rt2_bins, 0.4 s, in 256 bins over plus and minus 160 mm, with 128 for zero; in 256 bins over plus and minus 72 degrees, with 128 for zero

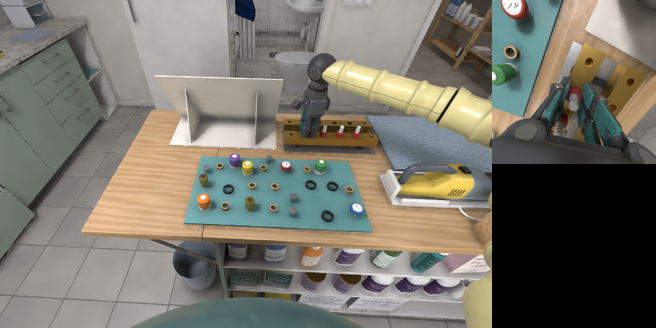R 824 -261 77, 0 0 -100, 100 5 0, 24. Base. Camera 131 -4 621, 70 -3 -72, -4 -100 0

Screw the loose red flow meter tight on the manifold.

0 128 128 128 128 128 70 254 128 128 128
